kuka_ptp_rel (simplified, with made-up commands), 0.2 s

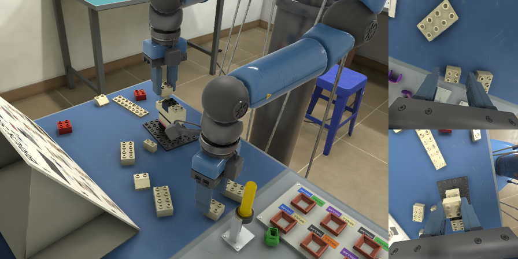R joints -25 -16 113 0 -97 -55, 312 -107 124, 0 -1 -100, -99 17 0, 31. L joints -6 0 84 0 -84 109, 426 179 46, 0 0 -100, -98 -22 0, 52. Torso joints 820. Base. Camera 785 457 539, -58 -55 -59, -72 69 7

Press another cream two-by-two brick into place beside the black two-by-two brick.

R: PTP_REL {A1 -0.13, A2 -0.05, A3 0.03, A4 -0.01, A5 0.04, A6 0.13}
R: GRIP(0.0)
L: PTP_REL {A1 0.02, A2 -0.05, A3 0.07, A4 0.01, A5 -0.01, A6 -0.02}
